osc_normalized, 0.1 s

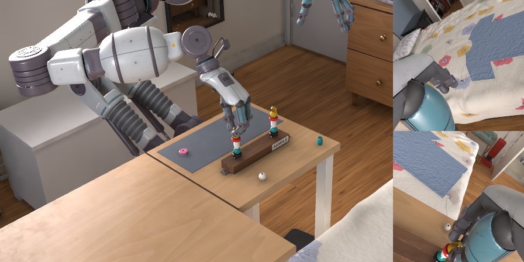R 651 -484 125, 0 0 -100, 92 -38 0, 8, tips 21 44 154, 34 73 155, 9 72 155. L 744 -52 269, 0 0 -100, -100 0 0, 119, tips 22 14 152, 30 -130 154, 6 -130 154. Camera 1356 -1842 1058, -44 73 -52, 87 48 -7

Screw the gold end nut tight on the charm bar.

[0.000, 0.000, 0.000, 0.003, -0.003, -0.005, 1.00, 0.000, 0.000, 0.000, -0.002, 0.011, -0.001, 0.000, 0.011, -0.001, 0.000, 0.000, 0.000, 0.000, 0.000, 0.000, -1.00, 0.000, 0.000, 0.000, 0.000, 0.000, 0.000, 0.000, 0.000, 0.000]
